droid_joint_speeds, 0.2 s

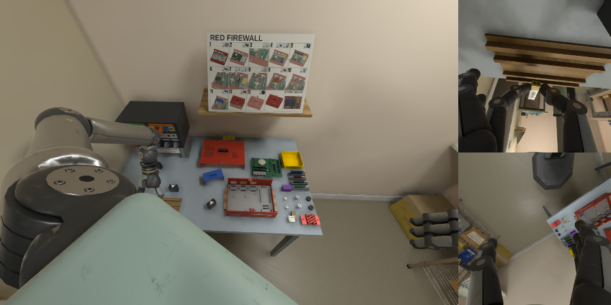R joints 152 53 -125 131 -81 37 70, 384 -270 1329, 0 0 -100, 0 100 0, 126, tips 0 -75 145, 23 74 147, 0 74 147, -23 74 147. L joints 48 77 -94 80 -76 17 -150, 181 520 917, -53 -29 -80, 52 -85 -4, 12, tips 0 17 144, 23 -90 138, 0 -13 146, -23 -90 138. Torso joints 932. Base. Camera 118 45 1655, 53 36 -76, 56 -83 0

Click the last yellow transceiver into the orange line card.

[0.01, 0.00, 0.00, 0.01, 0.00, 0.00, 0.00, 0.00, 0.000, 0.000, 0.000, 0.000, 0.000, 0.000, 0.000, 0.000, 0.000, 0.000, 0.000, 0.000, -0.04, 0.30, 0.19, 0.20, 0.21, 0.15, 0.82, 1.00, 0.000, 0.000, 0.000, 0.000, 0.000, 0.000, 0.000, 0.000, 0.000, 0.000, 0.000, 0.000, 0.000, 0.000, 0.000, 0.00]
